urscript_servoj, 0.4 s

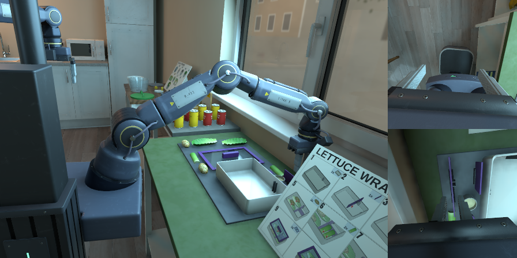R joints 80 43 -33 47 27 75 68, 27 -793 101, 0 0 -100, -13 99 0, 23. L joints -37 13 -2 91 -16 88 37, 368 82 344, 0 0 -100, 0 -100 0, 110. Torso joints 481. Base. Camera -677 -254 530, 92 -18 -35, -18 -98 5
servoj([1.3952, 0.7509, -0.5826, 0.8265, 0.4737, 1.3055, 1.1879]) # right
rq_move(202) # right
servoj([-0.6417, 0.2201, -0.0280, 1.5917, -0.2774, 1.5386, 0.6520]) # left
rq_move(0) # left
set_torso([0.481])
set_base([0.000, 0.000, 0.0000])

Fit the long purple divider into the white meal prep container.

servoj([1.3983, 0.8080, -0.5695, 0.8513, 0.4902, 1.2289, 1.1867]) # right
set_base([0.000, 0.000, 0.0001])
